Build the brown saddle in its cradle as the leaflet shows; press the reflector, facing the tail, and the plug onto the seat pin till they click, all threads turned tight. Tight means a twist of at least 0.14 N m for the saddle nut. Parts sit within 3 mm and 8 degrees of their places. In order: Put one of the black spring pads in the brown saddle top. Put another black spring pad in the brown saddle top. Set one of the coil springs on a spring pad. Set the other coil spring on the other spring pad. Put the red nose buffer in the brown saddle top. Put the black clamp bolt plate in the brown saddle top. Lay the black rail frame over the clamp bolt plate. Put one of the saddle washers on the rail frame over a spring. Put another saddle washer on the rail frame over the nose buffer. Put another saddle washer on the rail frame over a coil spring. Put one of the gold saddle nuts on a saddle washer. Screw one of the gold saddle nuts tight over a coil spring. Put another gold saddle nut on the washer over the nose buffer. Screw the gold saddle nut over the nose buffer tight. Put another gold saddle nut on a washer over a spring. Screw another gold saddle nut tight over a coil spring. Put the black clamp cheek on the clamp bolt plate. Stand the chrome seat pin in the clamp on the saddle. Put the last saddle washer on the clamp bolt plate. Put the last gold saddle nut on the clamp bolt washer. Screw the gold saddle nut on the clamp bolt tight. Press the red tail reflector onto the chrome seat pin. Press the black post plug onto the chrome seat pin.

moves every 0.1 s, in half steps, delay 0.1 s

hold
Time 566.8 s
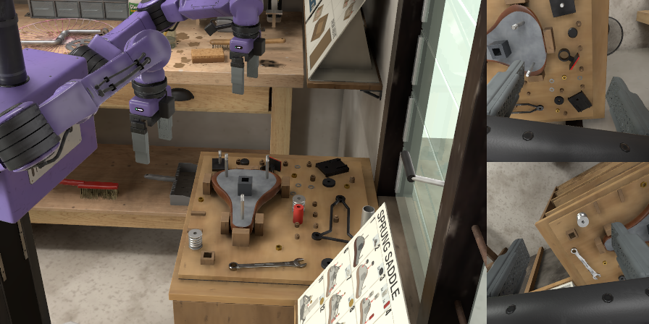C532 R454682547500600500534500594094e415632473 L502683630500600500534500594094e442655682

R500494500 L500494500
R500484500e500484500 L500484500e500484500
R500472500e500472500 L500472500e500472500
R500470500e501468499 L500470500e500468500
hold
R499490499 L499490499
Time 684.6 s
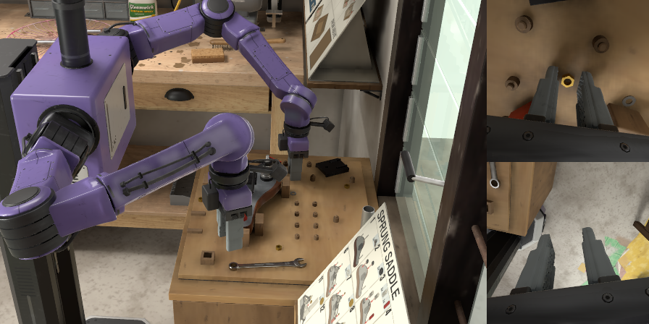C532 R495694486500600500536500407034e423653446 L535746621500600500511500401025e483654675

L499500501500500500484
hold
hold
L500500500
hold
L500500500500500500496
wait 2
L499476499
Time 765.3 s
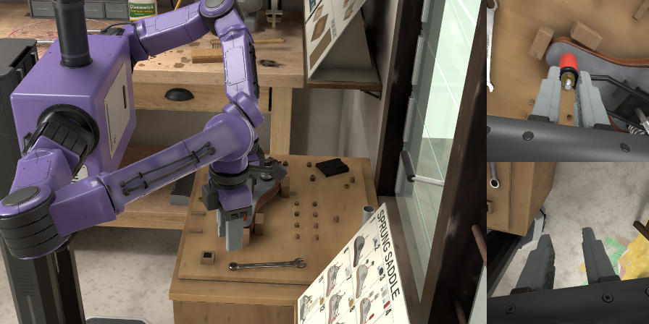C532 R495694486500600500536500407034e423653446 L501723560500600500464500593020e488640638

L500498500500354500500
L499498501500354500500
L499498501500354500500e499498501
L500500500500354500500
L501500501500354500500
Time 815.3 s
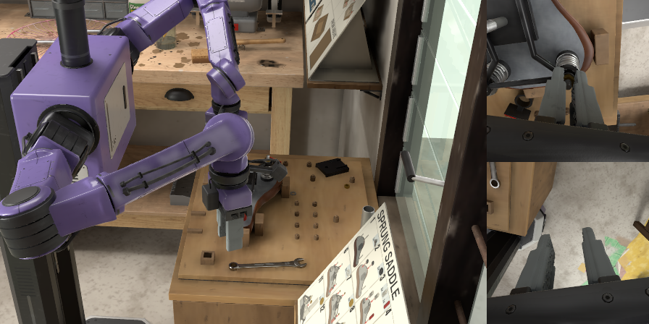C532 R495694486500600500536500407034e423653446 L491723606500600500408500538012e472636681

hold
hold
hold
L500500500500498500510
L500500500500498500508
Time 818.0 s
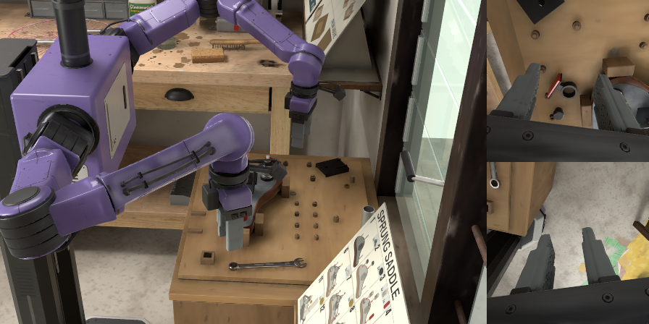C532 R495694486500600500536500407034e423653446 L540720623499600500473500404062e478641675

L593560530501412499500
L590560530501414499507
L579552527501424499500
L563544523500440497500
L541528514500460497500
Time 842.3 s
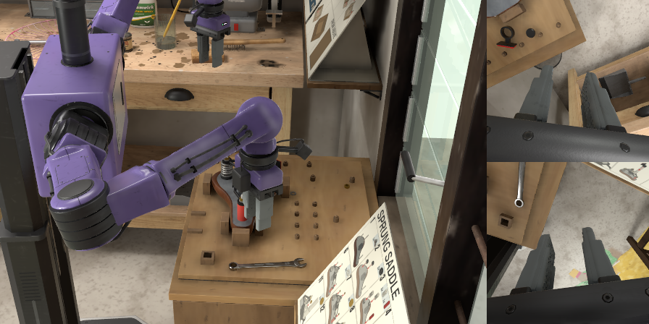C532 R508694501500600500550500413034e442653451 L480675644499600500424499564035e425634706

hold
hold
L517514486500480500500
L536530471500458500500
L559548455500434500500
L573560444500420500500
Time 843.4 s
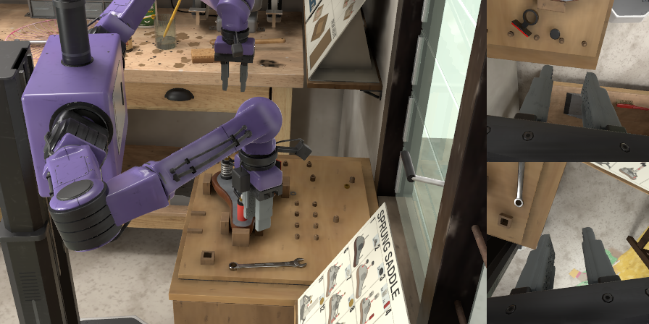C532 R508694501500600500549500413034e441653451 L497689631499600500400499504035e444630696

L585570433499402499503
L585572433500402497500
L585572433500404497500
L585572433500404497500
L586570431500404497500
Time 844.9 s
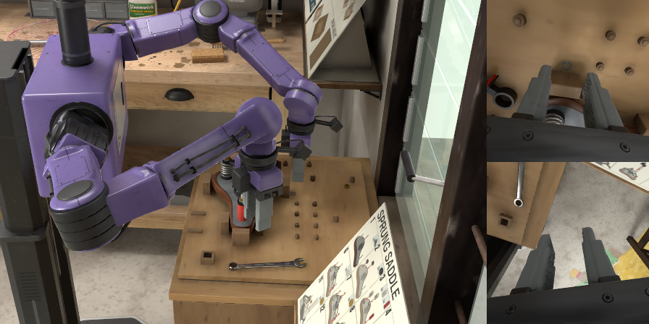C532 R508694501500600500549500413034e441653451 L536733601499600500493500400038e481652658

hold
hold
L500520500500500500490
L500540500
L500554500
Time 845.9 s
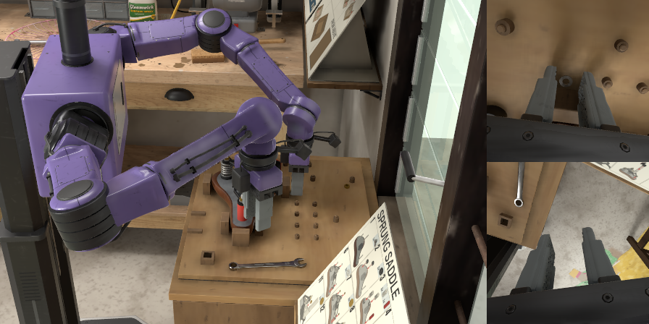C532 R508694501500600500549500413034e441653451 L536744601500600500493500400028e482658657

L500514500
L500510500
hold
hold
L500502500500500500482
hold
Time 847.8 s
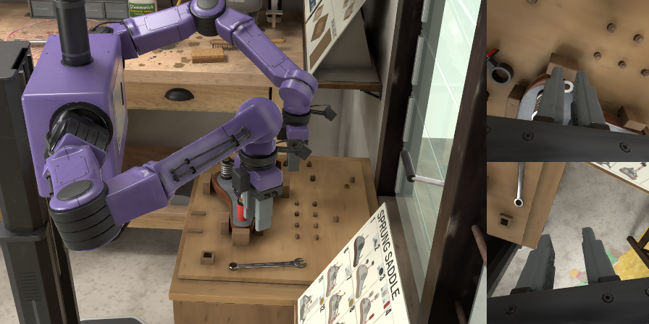C532 R508694501500600500549500413034e442653451 L531725600498600499515499401014e479647661

L434432494495412513500
L435442493493412513500
L435452493493412513500
L437464491491412511500
L438472493490414510500
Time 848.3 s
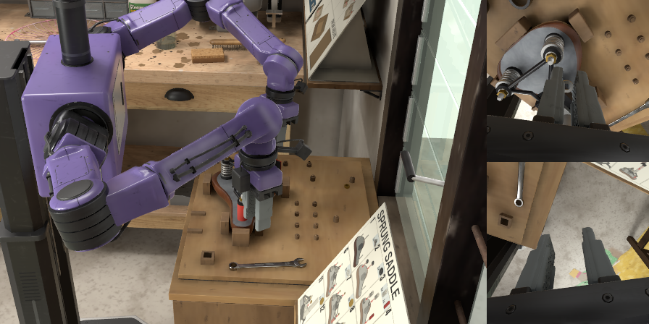C532 R508694501500600500549500413034e441653451 L519712599493599492567499426014e474641670

L441480493490418507500
L445484492490422507500
L449488485490428504500
L454492475490434504500
L466496461494452503500
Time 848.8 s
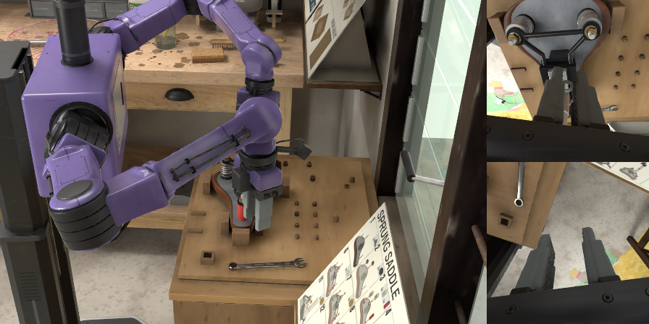C532 R508694501500600500549500413034e441653451 L507707597496598482596499472014e468640679

L478502454496470501500
L488504462
hold
hold
hold
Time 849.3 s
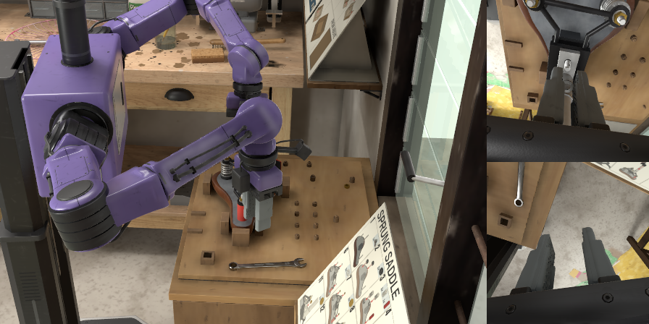C532 R508694501500600500549500413034e441653451 L503707590499598479600500494014e469640678

L500500500
hold
L501504499
L501518499
L500532500
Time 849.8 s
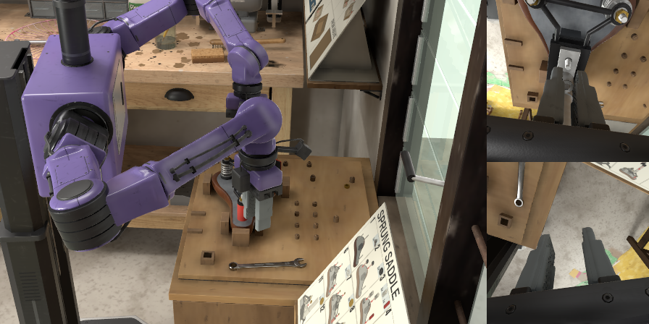C532 R508694501500600500549500413034e441653451 L503707590499598478600500494014e469640678

L500540500
L500540500
L500536500
L500534500
L499532499
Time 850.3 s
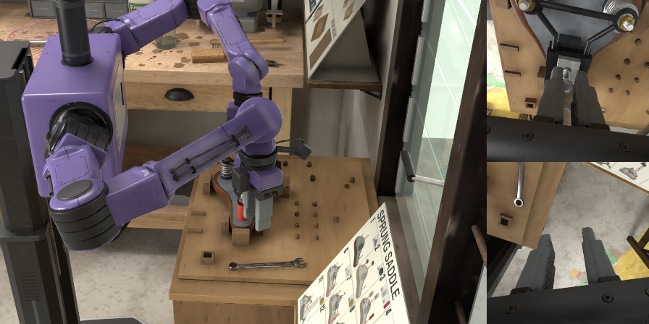C532 R508694501500600500549500413034e441653451 L503714590499598478600500494014e471643677

L500528500
L500520500
hold
hold
hold
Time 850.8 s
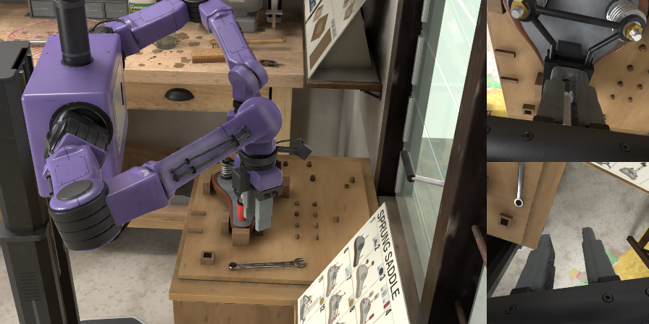C532 R508694501500600500549500413034e441653451 L503719590499598478600500494014e472645677

hold
L499500501501500501510
L499500501501500501507
hold
L500500500
L500492500
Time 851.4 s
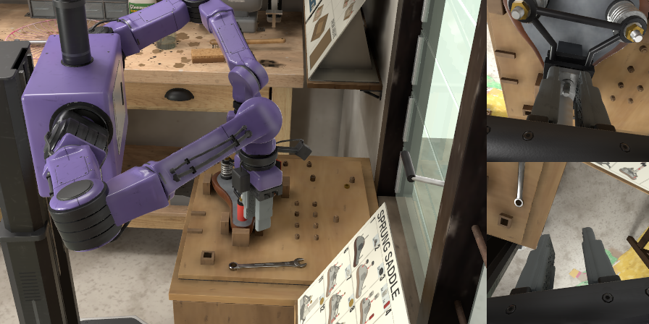C532 R508694501500600500549500413034e441653451 L503719590498598479600500494021e472645677

L500478500
L500462508
L501454524
L502454537
L503460544
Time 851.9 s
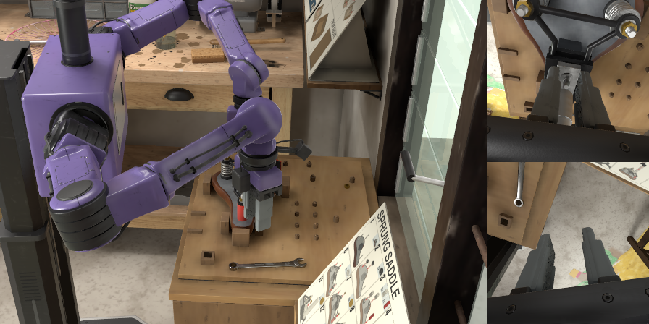C532 R508694501500600500549500413034e441653451 L503715591499598479600500494021e470643678

L503470538
hold
L500492511
hold
hold
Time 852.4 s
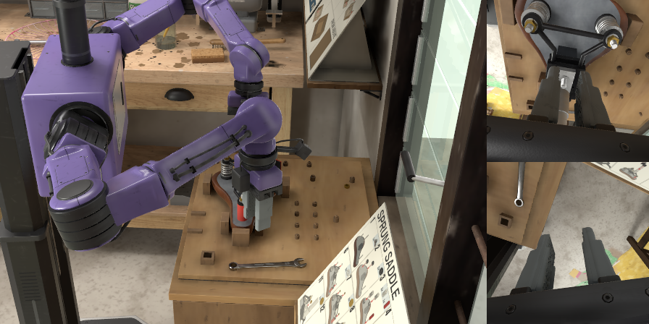C532 R508694501500600500549500413034e441653451 L503709597499598479600500494021e466641682

hold
B500500501
B500500508
B500500521
R501500501 B500500537
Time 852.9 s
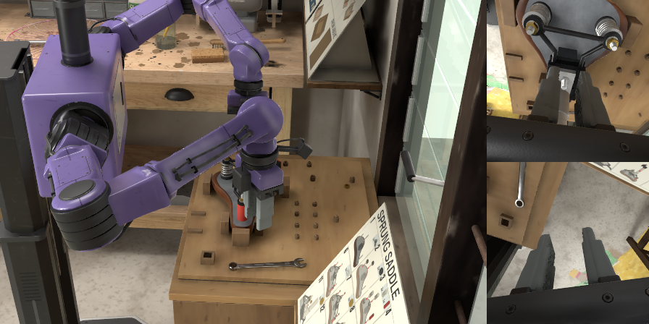C532 R509694502500600500551500414034e442653451 L503709599499598479600500495021e466641683

B500500551
R503498506 L500500506 B500500562
B500500570
B500500575
R499500501 B500500576
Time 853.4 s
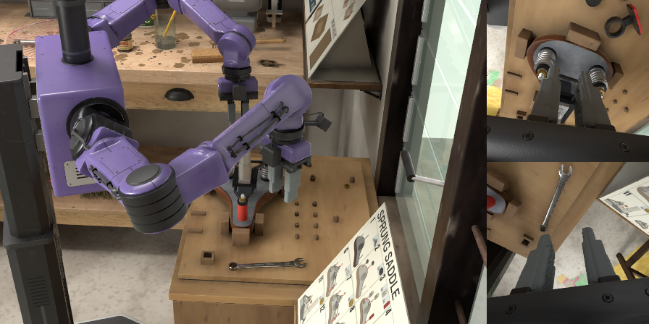C532 R523694527500600500567500426034e466653462 L497709620503598479599500516021e445641694

R499500501 B500500573
B500500567
B500500558
B500500547
R500500497 B500500533
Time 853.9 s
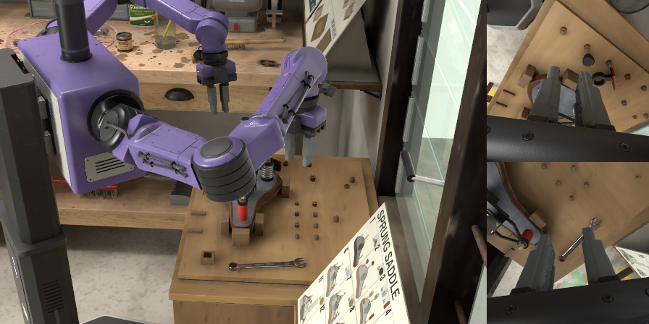C532 R532694559500600500583500445034e493653483 L484709643508598480592500539021e415641702

L500500497 B500500517
hold
R500500494 L502500496
hold
hold
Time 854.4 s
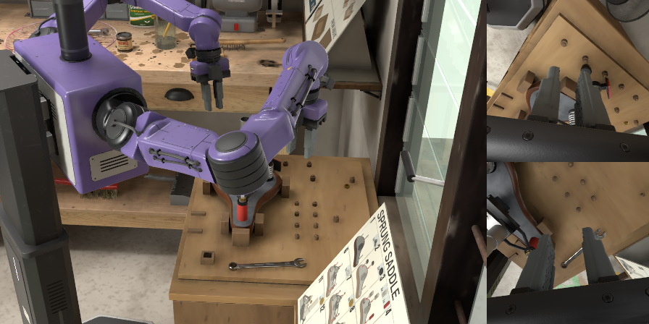C532 R533694564500600500586500448034e499653489 L481709646509598481590500543021e407641703

hold
R501502504 L497500503500502500500
R515516519497492503500 L490496512501510501500
R530534537493484504500 L480494525503522500500
R549556561489474505500 L469490540504534502500
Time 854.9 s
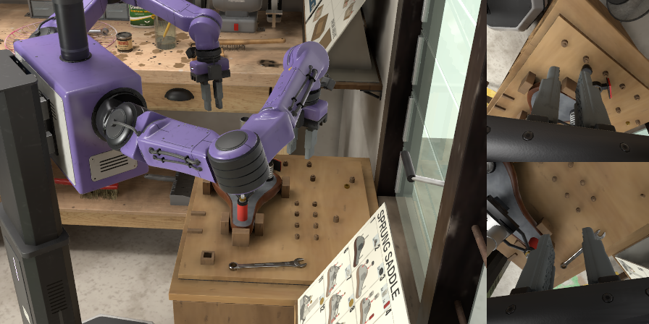C532 R533695565500600500586500450034e499653489 L481709647508598481591500541021e407641703

R562570576484468507500 L461490551504544502500
R569580586484464507500 L456488558504548502500
R573584591483462505500 L455486560504550502500
R576584591483462505500 L453484561507552502500
R576584591482462504500 L453484561507552502500
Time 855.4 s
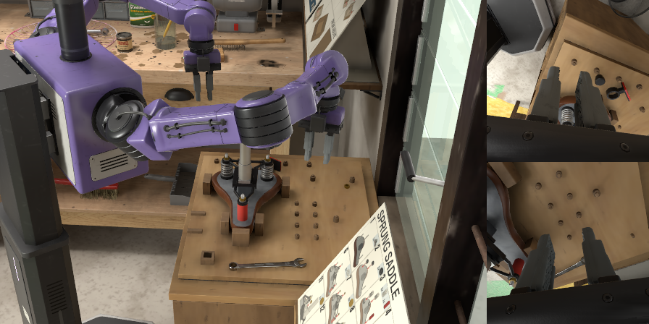C532 R546709580496599488595500469034e510643509 L473707657502598482599500513021e399640705

R577584592483462502500 L453486561507552502500
R577586592482460501500 L453486561506552500500
R577586592483460500500 L453486561506552500500
R574582589483462500500 L455484563507552499500
R565572579484466498500 L455486563507552499500
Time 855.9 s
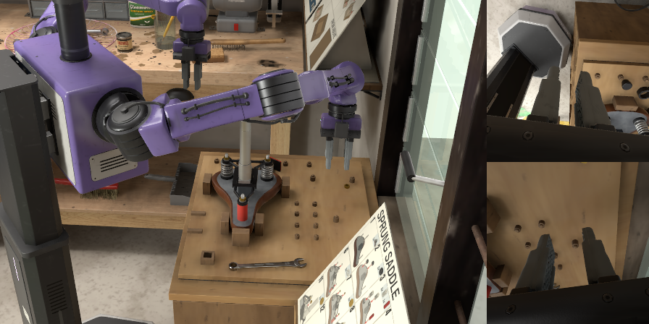C532 R561725597498597474600501494034e518646541 L464704669497599487597500478021e389639707

R554558565487472498500 L455484563507552499500
R536538543492480497500 L455484560506552497500
L455484560506552497500
L455484560506552497500
L455486560506552497500
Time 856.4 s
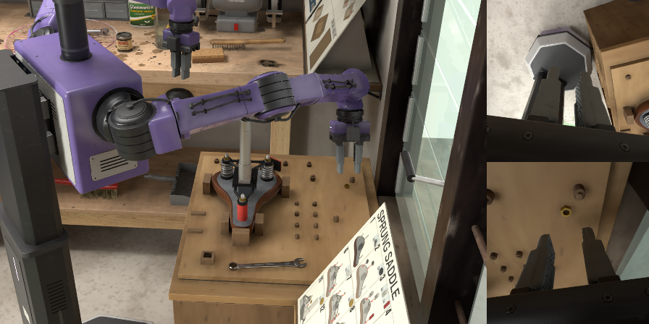C532 R569734607502594467600501509034e515658564 L455701681495600492584499445021e378639708

L456486561506552497500
L456486561506552497500
L456486561506552497500
R500500500 L456484561504552496500
R500500500 L458484560504554496500
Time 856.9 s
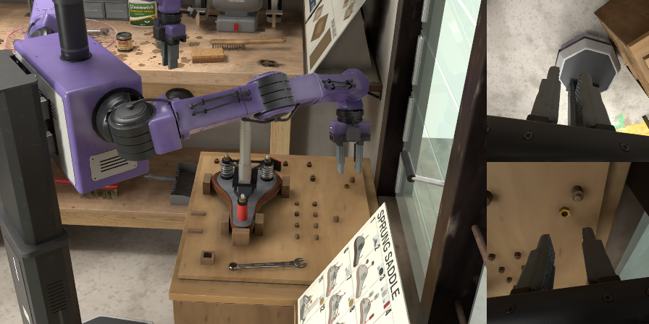C532 R569734607503594467600500510034e515659564 L447698693496600497560500420021e367641708

L458484560503552497500
L458486560503552497500
L459486558502550496500
L465488553502544496500
L469490543502538496500
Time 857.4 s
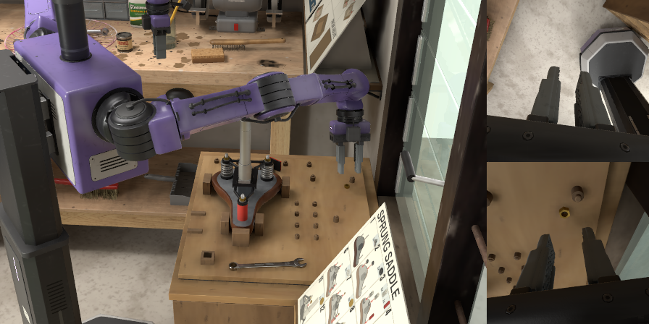C532 R569734607503594467600500510034e515659564 L439695705499600499529499404021e357647707

L480494528
L490496515
hold
hold
hold
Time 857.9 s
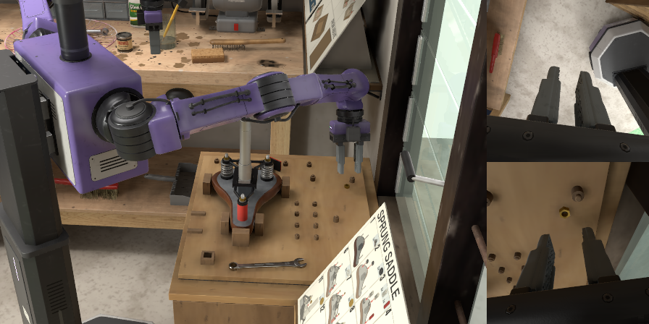C532 R569734607503594467600500510034e515659564 L435694709500600500516500401021e352650706

hold
R499524501500502500492
R497548500
R497562500501502499500
R499556499501502499500
R500540500
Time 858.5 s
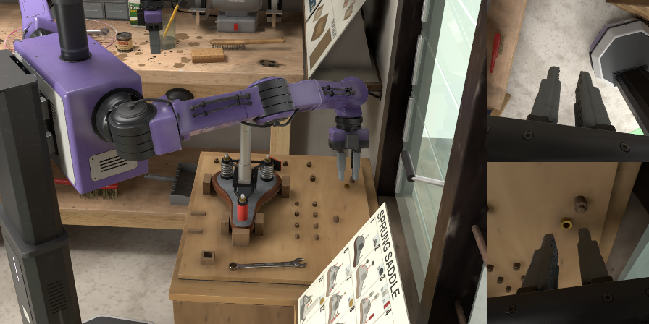C532 R569741608503595467600500509026e515662565 L435694709500600500516500401021e352650706

R500524500
R500516500
R500510500
R500508500
hold
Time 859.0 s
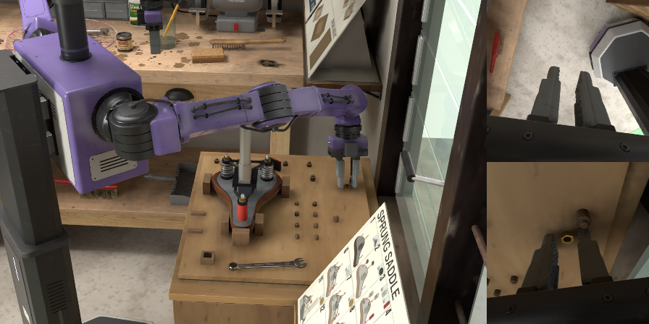C532 R569746608503595468600500508026e515665566 L435694709500600500516500401021e352650706

hold
R500502500500500500482
hold
R501502499500500500500
hold
hold
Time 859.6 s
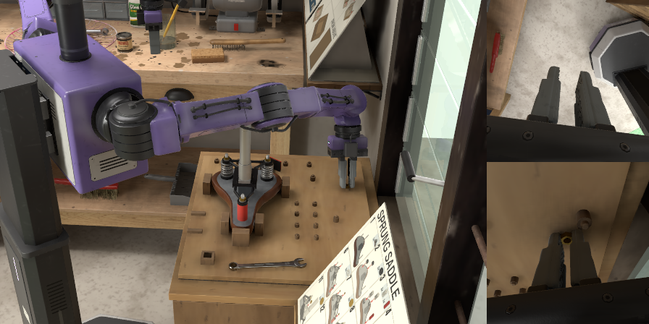C532 R569746608503595468600500508012e515666566 L435694709500600500516500401021e352650706

hold
R501478499
R499452499
R493414498
R476392495500502500500
R441394487500504500500
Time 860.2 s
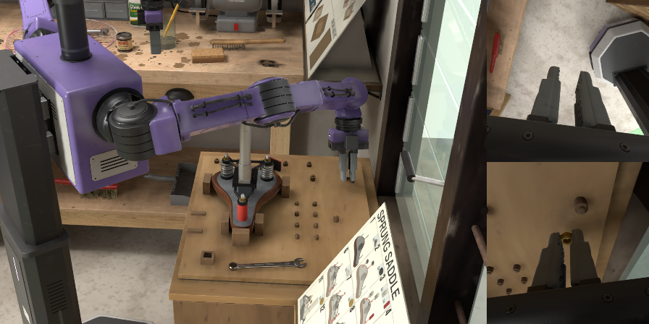C532 R569738607503595468600499508012e515662564 L436694709500600500516500401021e352650706

R406410479499506501500
R375430473499508501500
R361442470500510503500
R351450468500510503500
R348454468500510503500
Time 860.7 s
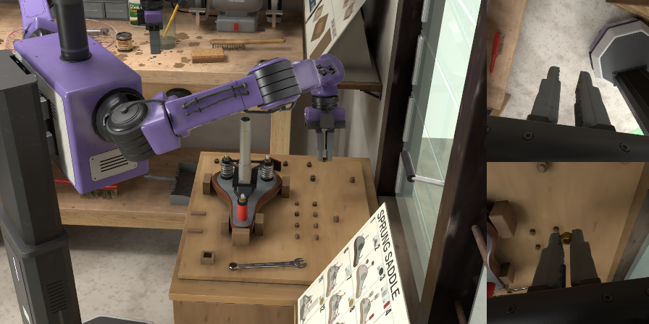C532 R549722604502595468600499504012e516645550 L435694709500600500516500401021e352650706

R348456468499510501500
R351456468499510501500
R356458468499510501500
R365462469499510501500
R376466466500510503500
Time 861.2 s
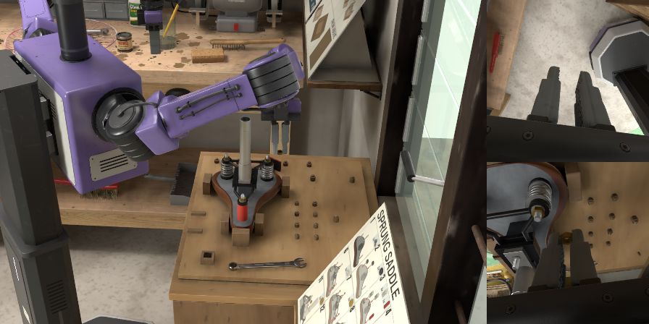C532 R521714598501595468600499498012e514636536 L435694709500600500516500401021e352650706

R391472461e494496459
R418482451500506503500
R448494445
R471500455
hold
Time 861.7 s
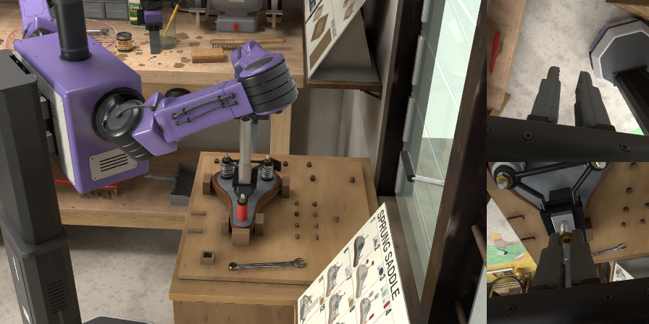C532 R503710589498595469600500494012e512635527 L435694709500600500516500401021e352650706

hold
hold
hold
hold
R503512497
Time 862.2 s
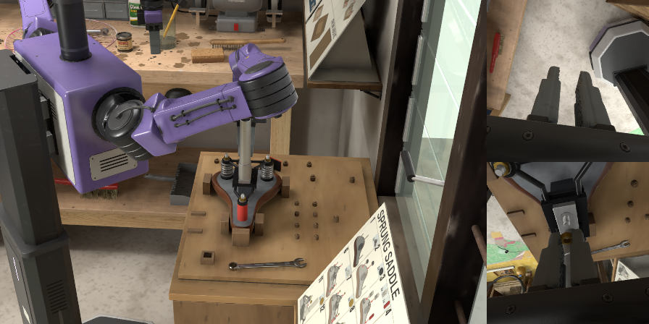C532 R502710587498595468600500494012e512636524 L435694709500600500516500401021e352650706

R503524497497500500500
R503532497
R501530499
R500526500
R500522500
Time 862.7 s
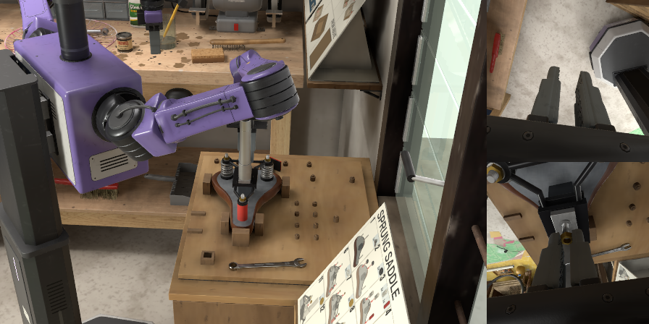C532 R503714587498594467600500494012e513637525 L435694709500600500516500401021e352650706

R500518500
R500512500
R500508500
hold
R500502500500500500504
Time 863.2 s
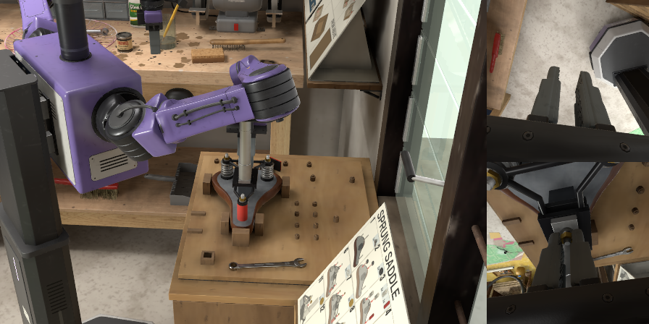C532 R503717587498594467600500494012e514638526 L435694709500600500516500401021e352650706

hold
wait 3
R501502499500500500510
R501502499500500500506
R500500500
hold
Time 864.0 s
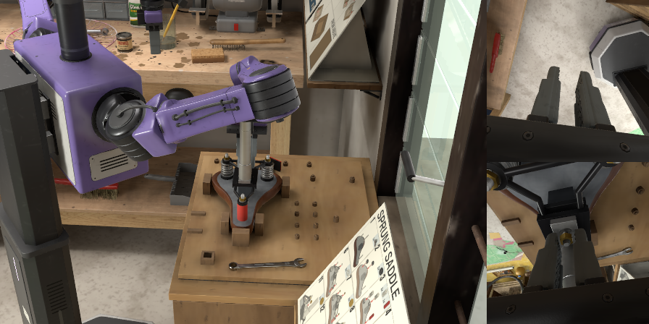C532 R503717587498594467600500493018e514638526 L435694709500600500516500401021e352650706

R499498501503490500500
R500500503503472500500
R501502504506444500500
R500504506507414502500
R497502508508390503500
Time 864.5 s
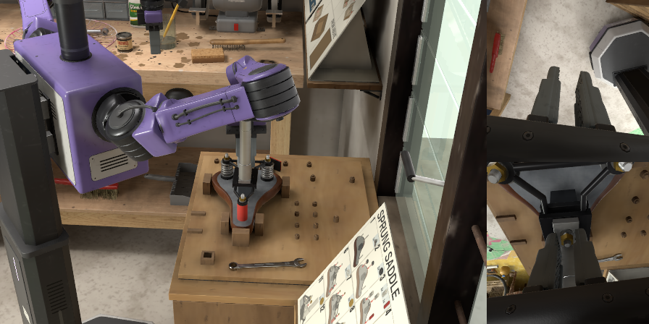C532 R503718587503595469599500511018e514638526 L435694709500600500516500401021e352650706

R493502507510378504500
R491502505507382504500
R491502503507400504500
R494502503504428504500
R497502500503458503500
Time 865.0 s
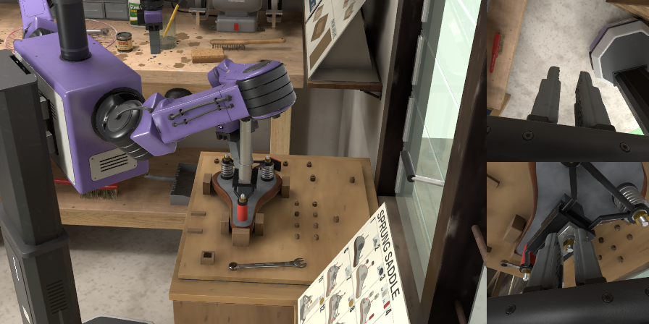C532 R502718588519597483566500575018e511635522 L435694709500600500516500401021e352650706

R499500501501482501482
R500500500500494500500
hold
hold
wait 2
R500500500500524500500
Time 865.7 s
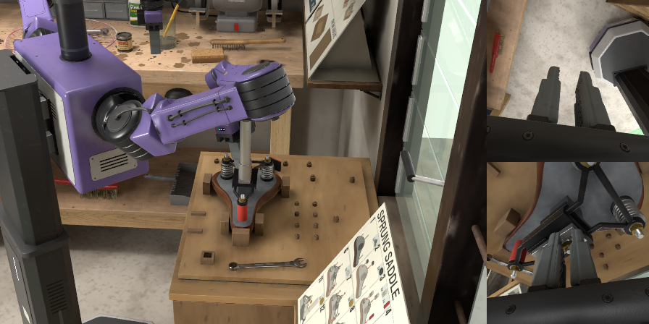C532 R502718588520597486556500583012e511635520 L435694709500600500516500401021e352650706

R501502501500550500500
R503502503500590500500
R506502503500620500500
R506502503501640499500
R507502502501650499500
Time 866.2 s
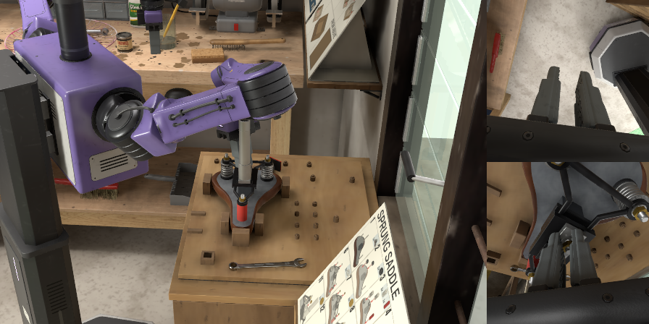C532 R502718589515597481577500564012e512636523 L435694709500600500516500401021e352650706

R508502500501654499500e512542480
R510502499500656500500
R509502497500656500500
R509502495499652499500
R507502496499632499500
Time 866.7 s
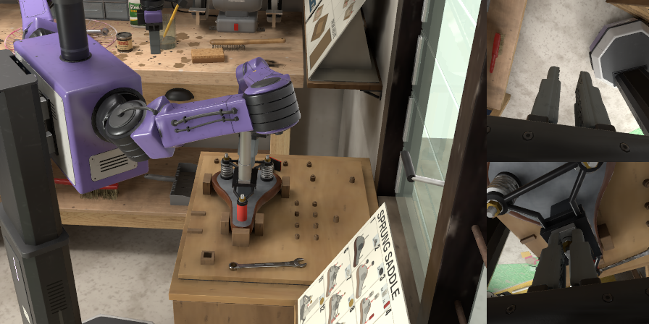C532 R503718589489597478591501459012e514643520 L435694709500600500516500401021e352650706

R507502496499606499500
R506502497499568499500
R504502499500538500500
R504502499
hold
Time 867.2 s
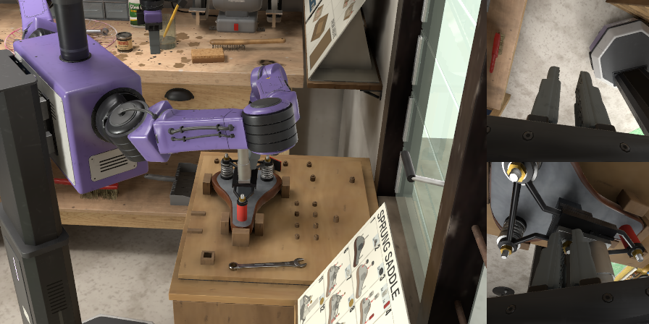C532 R504718588478597489546500411012e513648512 L435694709500600500516500401021e352650706

hold
hold
hold
hold
R501500499500500500500
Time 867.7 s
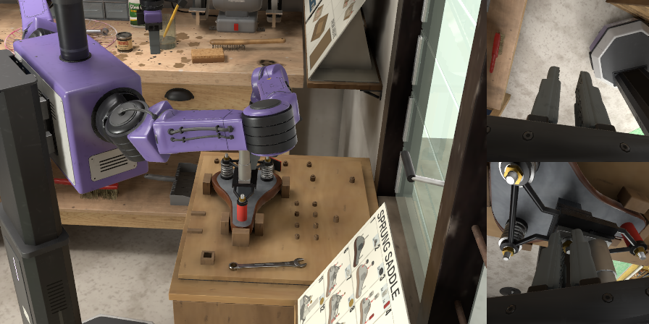C532 R504718588477597489544500410012e513649512 L435694709500600500516500401021e352650706

hold
hold
hold
R501500499500500500510
R501500499500500500507
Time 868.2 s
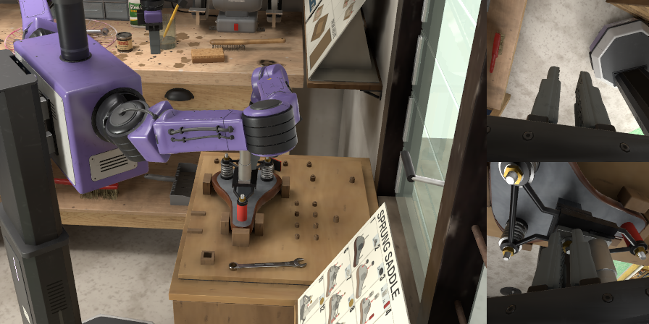C532 R504718588477597489543500410012e513649512 L435694709500600500516500401021e352650706

hold
R500500500
R499500501500490500500
R500500503499468499500
R500500503500438497500
